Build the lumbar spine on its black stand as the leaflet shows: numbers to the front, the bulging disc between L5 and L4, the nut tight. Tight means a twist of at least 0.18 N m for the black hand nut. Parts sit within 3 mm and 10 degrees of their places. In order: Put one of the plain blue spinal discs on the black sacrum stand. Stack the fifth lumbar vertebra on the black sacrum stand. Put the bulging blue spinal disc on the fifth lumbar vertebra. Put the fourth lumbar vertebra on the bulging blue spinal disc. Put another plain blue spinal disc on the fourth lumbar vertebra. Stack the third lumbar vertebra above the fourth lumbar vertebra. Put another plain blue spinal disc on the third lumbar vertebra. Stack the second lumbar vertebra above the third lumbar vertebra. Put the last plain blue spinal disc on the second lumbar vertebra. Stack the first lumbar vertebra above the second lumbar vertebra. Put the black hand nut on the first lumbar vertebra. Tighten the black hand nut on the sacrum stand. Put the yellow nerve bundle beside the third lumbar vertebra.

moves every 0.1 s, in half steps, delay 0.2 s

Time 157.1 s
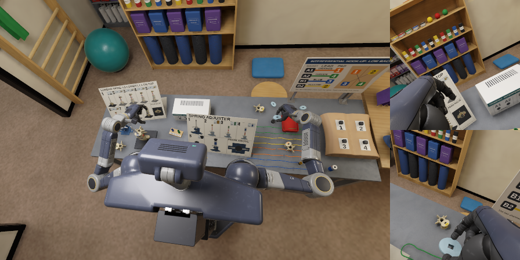C566 R580764376463593504511500599016t516523625i515564625m506545565r490542558l479541553e588716271 L390740379527595514488517402045t515495624i515413626m506457574r490459566l479461560e342735286

R408452519500514500500t501510498m500500499r500500499
R404462522500512500500
R400474521500512502500m500500499
R398480521500512502500
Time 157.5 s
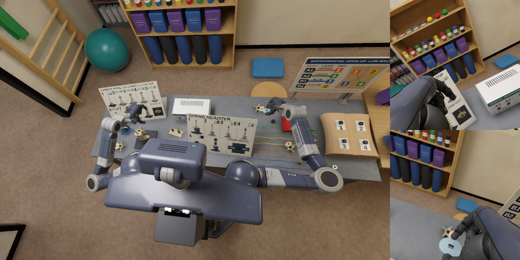C566 R562751381464593508522500597016t516523624i515564625m506545564r490543557l478542551e589700273 L390740379527595514488517402045t515495624i515413626m506457574r490459566l479461560e342734286

R398486521500512502500
R398492521500512502500t500508499i501492498e490482573
R398494521500512500500t500507499i501493498m500500501e487504583
R398496521500512500500t500505499i501495499m500500502r500500501l500499501e483520592
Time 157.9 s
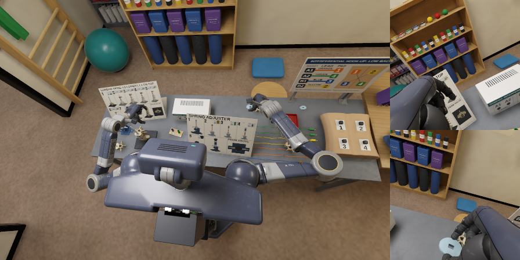C566 R540748386464593511531500595016t516523624i515564625m506545563r490543556l478542551e588688284 L390740379527595514488517402045t515495624i515413626m506457574r490459566l479461560e342735286

R398500521500512502500m500499503r500499502l500499502e477528595
R398500521500512502500m500499503r500499503
R398500521500510500500m500500503l501499502
R396502521500510500500e436498604
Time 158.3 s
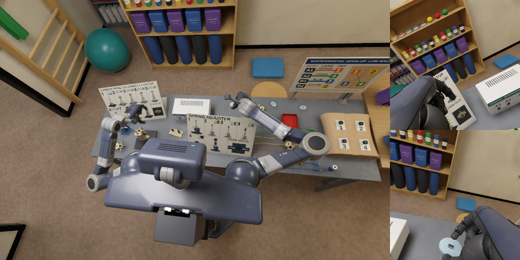C566 R517748392465593514539501592017t516523624i515565626m507544565r490542558l478541553e584692304 L390741379527595514488517402045t515495624i515413626m506457574r490459566l479461560e342735285

R396504519500512500500e427496599
R400504519502512500500e418504593
R410506517502510500500e420510578
R425510514500508500500e427508561
